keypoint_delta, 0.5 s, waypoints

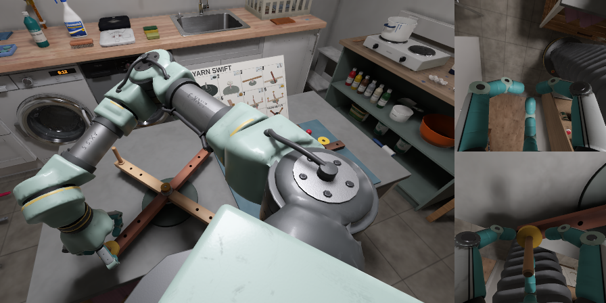R -290 552 190, 0 100 -1, 97 0 23, 53, tips 0 -34 136, 30 17 136, -30 17 135. L -466 337 -182, 0 100 0, 47 0 88, 22, tips 0 19 133, 17 -10 133, -16 -9 133. Base. Head -61 47. Camera 632, 0 73 68, 100 0 0

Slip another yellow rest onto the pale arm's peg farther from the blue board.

R500495500496501500505500501t500500500i500500500m500499500 L500500500502500504498500496t500501500i500500500m500499500 B500500500
